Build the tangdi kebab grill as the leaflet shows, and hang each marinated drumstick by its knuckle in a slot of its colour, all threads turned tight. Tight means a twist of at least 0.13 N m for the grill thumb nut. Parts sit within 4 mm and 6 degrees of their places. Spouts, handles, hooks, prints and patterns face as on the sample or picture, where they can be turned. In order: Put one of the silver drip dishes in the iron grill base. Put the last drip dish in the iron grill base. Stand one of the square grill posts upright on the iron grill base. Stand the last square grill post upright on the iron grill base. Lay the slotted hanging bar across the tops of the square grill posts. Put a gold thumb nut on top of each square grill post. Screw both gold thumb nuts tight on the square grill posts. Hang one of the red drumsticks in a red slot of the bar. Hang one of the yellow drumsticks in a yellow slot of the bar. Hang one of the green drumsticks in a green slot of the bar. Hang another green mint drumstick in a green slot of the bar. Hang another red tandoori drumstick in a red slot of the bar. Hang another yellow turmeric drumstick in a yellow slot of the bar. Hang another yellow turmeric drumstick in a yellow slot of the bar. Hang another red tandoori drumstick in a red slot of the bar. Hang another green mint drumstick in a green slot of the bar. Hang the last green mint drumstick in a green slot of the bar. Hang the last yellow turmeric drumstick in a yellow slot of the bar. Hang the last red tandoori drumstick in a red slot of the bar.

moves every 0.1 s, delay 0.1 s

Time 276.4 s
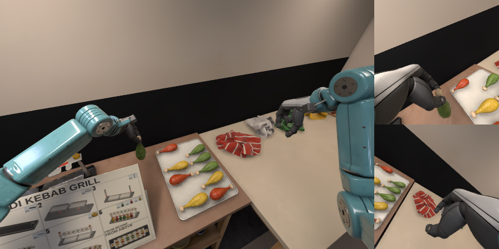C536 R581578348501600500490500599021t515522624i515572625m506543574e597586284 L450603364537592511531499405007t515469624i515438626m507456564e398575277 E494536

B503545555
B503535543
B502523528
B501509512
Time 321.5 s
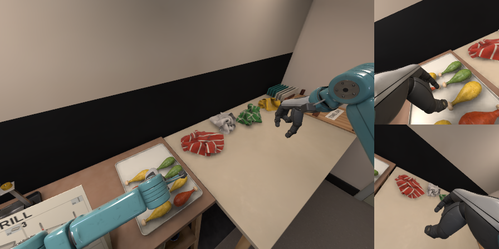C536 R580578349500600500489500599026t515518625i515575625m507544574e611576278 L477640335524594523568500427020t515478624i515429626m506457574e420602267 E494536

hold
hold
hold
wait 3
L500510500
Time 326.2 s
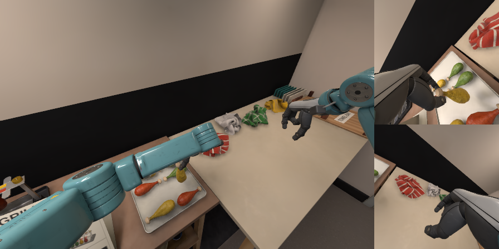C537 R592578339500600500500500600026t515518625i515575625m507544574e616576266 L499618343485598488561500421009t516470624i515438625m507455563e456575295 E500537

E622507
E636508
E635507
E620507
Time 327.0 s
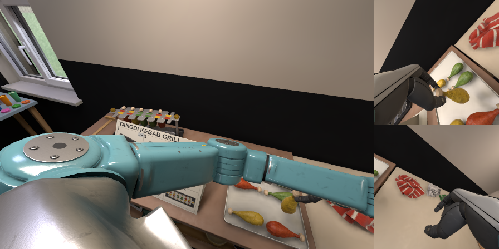C540 R645576230500600500576500565026t515518625i515575625m507544574e604575164 L587617304481598504480500402009t516470624i515438625m507455563e523574304 E550540

hold
hold
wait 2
L493499510e496497513
L485499522500499501500e489492528
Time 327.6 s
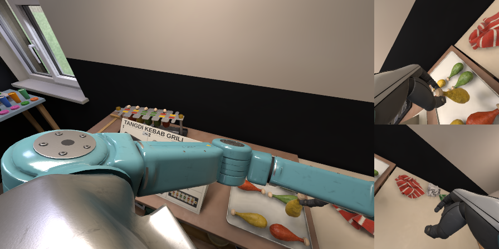C540 R645576228500600500577500564026t515518625i515575625m507544574e603575163 L587617303481598504479500402009t516470624i515438625m507455563e523573306 E550540

L476498535500498501500e482487540
L470498542500498501500e476483545
L468498545500498502500e473478545
L467498546500498502500e472474542
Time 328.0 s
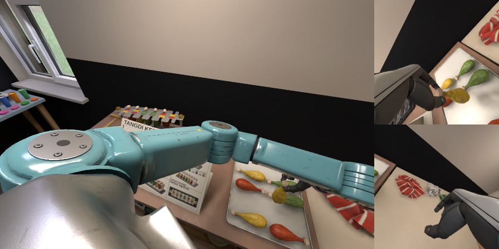C540 R645576228500600500577500564026t515518625i515575625m507544574e603575163 L577616318480598505481501402009t516470624i515438625m507455563e514567324 E550540

L467498546500498502500e470477537
L467498546500498502500e467486531
L467498546500498502500e465492526
L467498546500497501500e464494523
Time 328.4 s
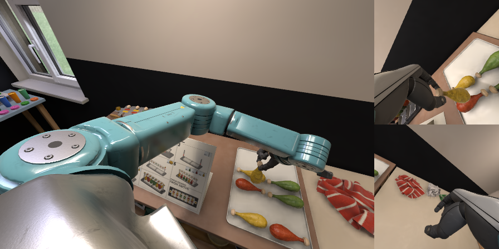C540 R645576228500600500577500564026t515518625i515575625m507544574e603575163 L563616337477597504483500401009t516470624i515438625m507455563e500560337 E550540

L467498546501497502500e464494520
L468498546501498502500e465494517
L468497546501498502500e465493515
L468497545e466493513
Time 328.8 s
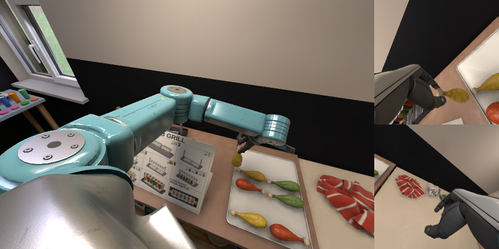C540 R645577228500600500577500564026t515518625i515575625m507544574e603575163 L549615356475597504487501401009t516470624i515438625m507455563e485557345 E550540

L467498545500498501500e467492511
L467498546501498501500
L467498546501498502500
L468498546501498502500
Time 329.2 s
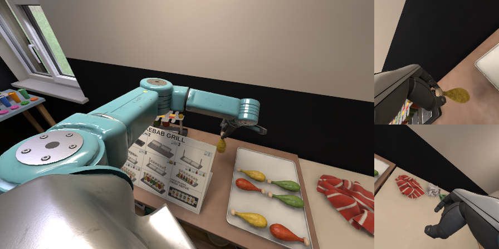C540 R645576228500600500577500564026t515518625i515575625m507544574e604575163 L535614375473596504489501401009t516470624i515438625m507455563e472554349 E550540

L468499546500498501500
L467499546500498501500
L467498545501498501500
L467498545501498501500
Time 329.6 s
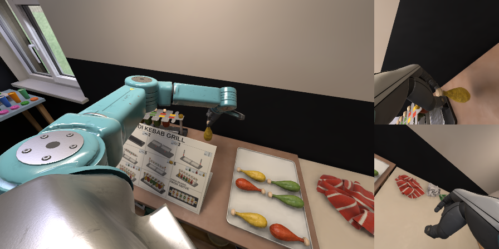C540 R645576228500600500577500564026t515518625i515575625m507544574e604575163 L520613397471596503493501400009t516470624i515438625m507455563e463553350 E550540

L467498546501498502500
L467498546501498502500
L465498543
L462499539501499501500
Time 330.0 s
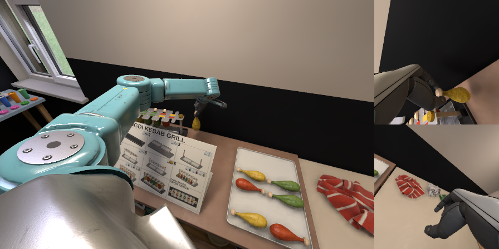C540 R645576228500600500577500564026t515518625i515575625m507544574e604575163 L508613414468595503495501400009t516470624i515438625m507455563e460553350 E550540

L456500531e484496500
L452501520501499500500
L457502504
L467504490
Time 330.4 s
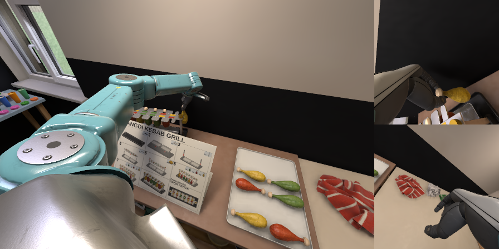C540 R645576228500600500577500564026t515518625i515575625m507544574e604575163 L489613425468595503497502400009t516470624i515438625m507455563e450552349 E550540

L480504482
L490503481
L497501488
L499500496
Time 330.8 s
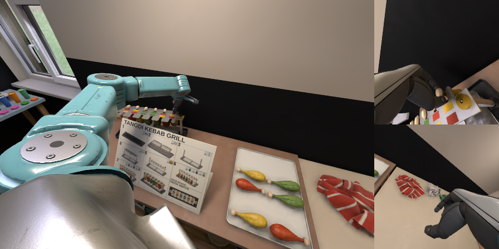C540 R645576228500600500577500564026t515518625i515575625m507544574e604575163 L481614418468595503497502400009t516470624i515438625m507455563e441551347 E550540

hold
hold
hold
hold
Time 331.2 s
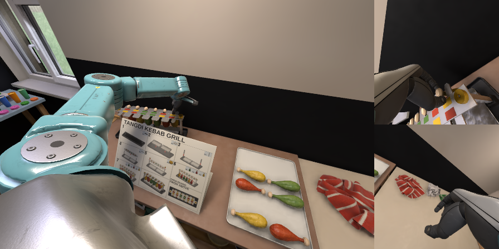C540 R645576228500600500577500564026t515518625i515575625m507544574e604575163 L481614418468595503497502400009t516470624i515438625m507455563e440551347 E550540

hold
L500502499
L500503499t500495499i501506499
Lt500498500i500502500
